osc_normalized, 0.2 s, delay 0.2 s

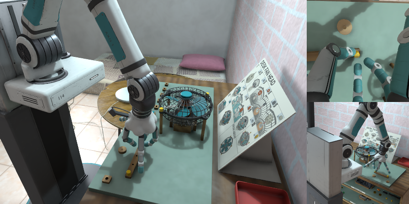R 453 -8 58, -15 14 -98, 69 72 0, 26, tips 0 -21 146, 112 -37 130, 12 17 146, -13 17 147, -112 -37 130. Base. Camera 731 -505 567, -35 78 -52, 91 41 0

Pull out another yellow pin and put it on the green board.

[0.055, 0.101, 0.274, -0.044, -0.005, -0.095, 1.00, 0.000, 0.049, -0.030, -0.009, 0.002, 0.005, -0.026, -0.041, -0.030, 0.028, -0.038, -0.022, 0.014, 0.002, 0.008, 0.000, 0.000, 0.000]
